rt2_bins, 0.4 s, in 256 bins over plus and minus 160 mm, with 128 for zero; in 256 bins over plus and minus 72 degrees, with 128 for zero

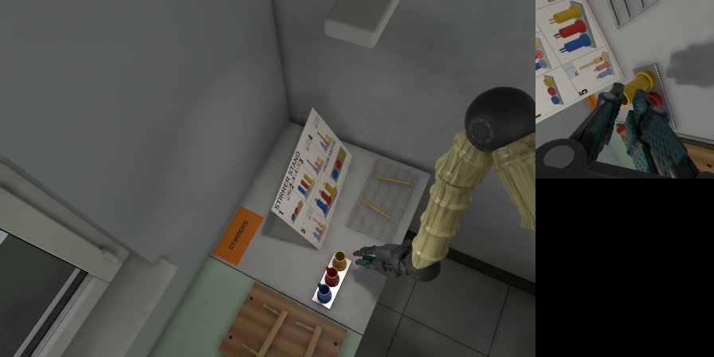R 607 -357 169, 67 -2 -75, -59 61 -54, 15. Base. Camera 528 32 1467, 33 -34 -88, -86 -49 -13

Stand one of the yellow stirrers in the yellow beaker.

0 125 80 115 91 138 166 221 128 128 128
